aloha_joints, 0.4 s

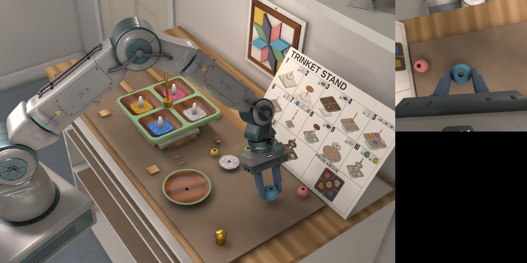R joints 28 50 -13 84 -22 43 -88, 506 -433 48, -16 -39 -91, -93 38 0, 40. Torso joints 564. Base. Camera -283 -845 995, 58 49 -65, 64 -77 0
[0.481, 0.870, -0.221, 1.472, -0.379, 0.745, -1.531, 0.36, 0.564, 0.000, 0.000, 0.000]

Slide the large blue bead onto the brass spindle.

[0.358, 0.696, -0.228, 1.591, -0.385, 0.844, -1.453, 0.27, 0.564, 0.000, 0.000, 0.000]
